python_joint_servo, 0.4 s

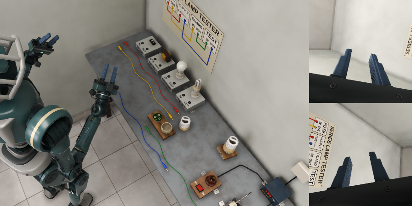R joints -9 4 -3 130 -95 11 -31, 463 -169 380, 84 28 47, -54 59 61, 36. L joints -2 -3 10 123 -61 49 -14, 424 155 421, 48 -56 67, 68 -24 -69, 36. Torso joints 481. Base. Camera -177 -796 1459, 46 27 -84, 56 -83 4
right.servo_j([-0.158, 0.075, -0.049, 2.266, -1.662, 0.199, -0.535])
right.gripper.move(0.036)
left.servo_j([-0.030, -0.047, 0.182, 2.142, -1.068, 0.862, -0.240])
left.gripper.move(0.036)
torso.move(0.481)
base.move(0.000, 0.000, 0.000)

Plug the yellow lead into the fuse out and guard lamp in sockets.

right.servo_j([-0.261, 0.008, 0.000, 2.254, -1.468, 0.115, -0.571])
left.servo_j([-0.154, -0.055, 0.111, 2.170, -0.991, 0.583, -0.283])
